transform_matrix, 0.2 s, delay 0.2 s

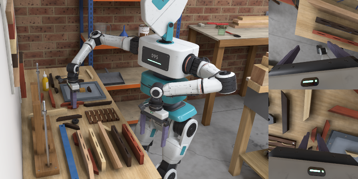R 397 -450 27, 0 0 -100, -30 -95 0, 34. L 400 250 138, 0 0 -100, 0 -100 0, 128. Base. Camera 1347 1035 957, -65 -64 -42, -72 69 6
right matrix: 0.954 -0.299 0.002 0.397 -0.299 -0.954 -0.002 -0.450 0.003 0.001 -1.000 0.027; gripper: 0.034
left matrix: 1.000 0.002 0.001 0.400 0.002 -1.000 0.000 0.250 0.001 0.000 -1.000 0.138; gripper: 0.128
base: 0.000 0.000 0.000

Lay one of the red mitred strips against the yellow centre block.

right matrix: 0.954 -0.300 0.006 0.397 -0.300 -0.954 -0.002 -0.450 0.006 0.000 -1.000 0.024; gripper: 0.000
